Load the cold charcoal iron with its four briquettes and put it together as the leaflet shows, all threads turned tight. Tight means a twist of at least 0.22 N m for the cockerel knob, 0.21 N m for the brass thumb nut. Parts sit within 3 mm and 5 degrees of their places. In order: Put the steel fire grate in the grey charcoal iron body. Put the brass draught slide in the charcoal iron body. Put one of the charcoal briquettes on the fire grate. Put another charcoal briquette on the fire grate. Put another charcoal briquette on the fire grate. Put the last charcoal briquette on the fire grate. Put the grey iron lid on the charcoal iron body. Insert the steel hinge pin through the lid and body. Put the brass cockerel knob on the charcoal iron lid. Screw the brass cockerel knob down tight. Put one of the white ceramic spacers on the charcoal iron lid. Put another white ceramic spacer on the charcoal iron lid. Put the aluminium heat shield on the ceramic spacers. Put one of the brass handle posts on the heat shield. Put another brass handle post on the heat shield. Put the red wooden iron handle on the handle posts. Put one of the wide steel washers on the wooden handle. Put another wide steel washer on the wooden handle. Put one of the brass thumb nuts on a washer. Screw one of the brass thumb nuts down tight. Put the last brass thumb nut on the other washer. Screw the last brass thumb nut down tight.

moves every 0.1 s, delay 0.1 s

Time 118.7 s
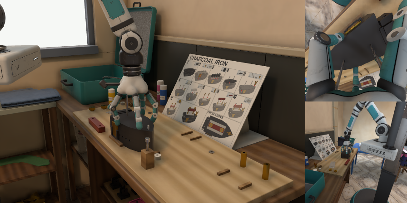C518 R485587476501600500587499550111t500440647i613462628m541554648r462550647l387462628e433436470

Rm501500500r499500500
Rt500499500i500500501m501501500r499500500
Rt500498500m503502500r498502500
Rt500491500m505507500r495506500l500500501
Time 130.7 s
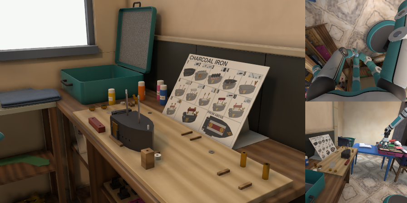C518 R395568370501600500422501563010t500490647i613463629m508512645r491512645l387463629e326432389

R514504514497497490500
R519506520497496487500
R523507525497494484500
R526508530498493481500
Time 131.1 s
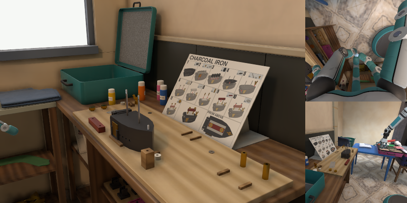C518 R404570378518598496420517557010t500490647i613463629m508512645r491512645l387463629e326432394

R528509535498493479500
R529510539498493477500
R529512544499492476500
R529512548500491475500
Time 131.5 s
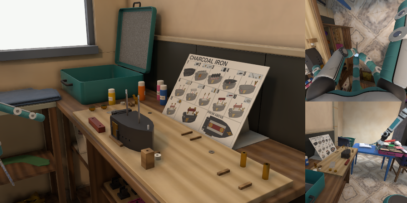C518 R418575393549587496424544548010t500490647i613463629m508512645r491512645l387463629e332436401

R529512553501491474500
R526513556502490473500
R524513560503487473500
R521513564503485474500
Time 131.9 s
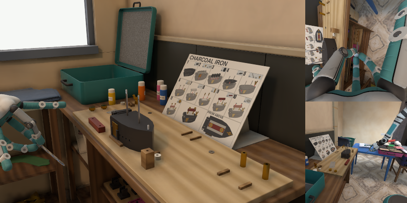C518 R431580418577563507440570538010t500490647i613463629m508512645r491512645l387463629e344449411

R517513567504484475500
R512512568506484477500
R508511567507484479500
R505510562508485481500
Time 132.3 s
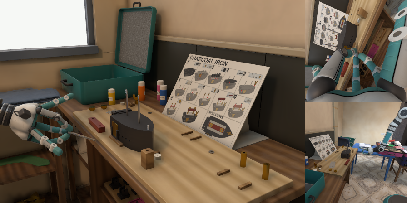C518 R439585448590532530459586532010t500490647i613463629m508512645r491512645l387463629e354470424

R503510554508487483500
R501508544507490486500
R500506535506493489500
R500503524505495493500
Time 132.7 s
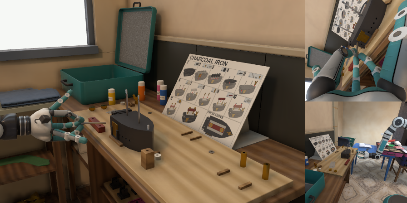C518 R441588471588507547474590535010t500490647i613463629m508512645r491512645l387463629e356488433

R499502514504497496500
R499500506502498498500
hold
hold
